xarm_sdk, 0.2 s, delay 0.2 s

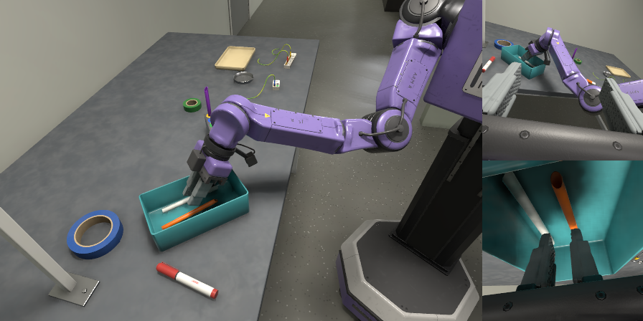R 678 -387 51, 56 -14 -82, 23 97 0, 22. L 386 92 323, 30 -95 -7, -94 -31 15, 94. Camera 855 31 566, -44 -57 -69, -76 65 -6
right.set_servo_cartesian([678.3, -387.5, 50.9, -179.8, 35.0, 166.5])
right.set_gripper_position(197)
left.set_servo_cartesian([386.5, 91.8, 323.2, 115.2, -80.4, -7.1])
left.set_gripper_position(850)

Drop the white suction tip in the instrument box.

right.set_servo_cartesian([665.1, -384.2, 146.1, -179.8, 35.1, 166.6])
right.set_gripper_position(632)
left.set_servo_cartesian([386.1, 91.9, 323.3, 115.2, -80.4, -7.1])
